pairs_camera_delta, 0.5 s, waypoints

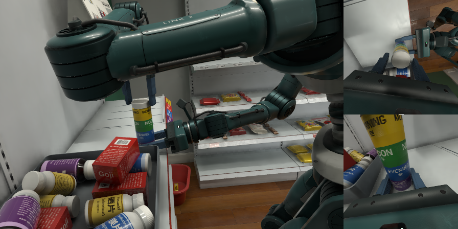R -78 83 682, -97 25 4, -5 -34 94, 48. L -84 -38 639, 9 93 35, 92 6 -39, 62. Base. Camera 1202, -8 -94 -34

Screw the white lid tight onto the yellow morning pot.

R: rotation rx=-0.2 ry=+0.1 rz=-0.1 grip=-10 | L: position x=+0 y=+0 z=+0 rotation rx=-4.9 ry=-49.9 rz=-18.8 | base forward=+0 left=+0 turn_left=+0.0
